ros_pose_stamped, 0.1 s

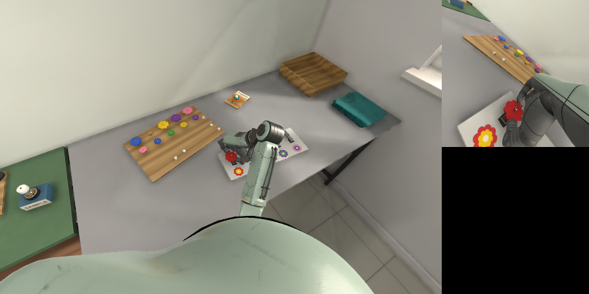R 546 179 23, -5 2 -100, 32 95 0, 29, tips 22 22 130, 22 88 131, 8 53 78, -13 50 69. Base. Head 24 54. Camera 97 30 741, 54 24 -81, 41 -91 0
pose: {position: {x: 0.5457, y: 0.1791, z: 0.0231}, orientation: {x: -0.162, y: -0.986, z: -0.007, w: 0.025}}
gripper: {position: 0.0294}
thumb: {thumb_x: 0.0218, thumb_y: 0.0221, thumb_z: 0.1296}
index: {index_x: 0.0222, index_y: 0.0882, index_z: 0.1307}
middle: {middle_x: 0.0080, middle_y: 0.0529, middle_z: 0.0784}
ring: {ring_x: -0.0133, ring_y: 0.0505, ring_z: 0.0692}
base: {forward: 0.0000, left: 0.0000, turn_left: 0.000}
head: {pan: 0.420, tilt: 0.944}

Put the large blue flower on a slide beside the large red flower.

gripper: {position: 0.0298}
thumb: {thumb_x: 0.0221, thumb_y: 0.0226, thumb_z: 0.1286}
index: {index_x: 0.0217, index_y: 0.0899, index_z: 0.1306}
middle: {middle_x: 0.0080, middle_y: 0.0530, middle_z: 0.0854}
ring: {ring_x: -0.0133, ring_y: 0.0494, ring_z: 0.0767}
